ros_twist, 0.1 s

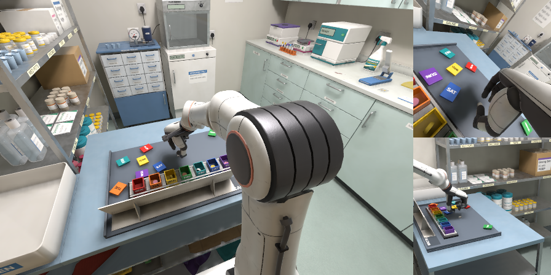R 629 47 54, -1 0 -100, 95 30 -1, 11, tips 24 44 155, 25 90 157, 9 62 105, -14 57 94, -31 56 85. Base. Camera 22 127 632, 72 -27 -64, -34 -94 0

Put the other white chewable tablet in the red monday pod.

twist: {linear: {x: 0.029, y: -0.030, z: -0.029}, angular: {x: 0.02, y: -0.01, z: 0.10}}
gripper: {position: 0.010}
thumb: {thumb_x: 0.000, thumb_y: 0.000, thumb_z: 0.000}
index: {index_x: 0.000, index_y: 0.000, index_z: 0.000}
middle: {middle_x: 0.000, middle_y: 0.000, middle_z: 0.000}
ring: {ring_x: 0.000, ring_y: 0.000, ring_z: 0.000}
little: {little_x: 0.000, little_y: 0.000, little_z: 0.000}
cmd_vel: {linear: {x: 0.000, y: 0.000}, angular: {z: 0.00}}
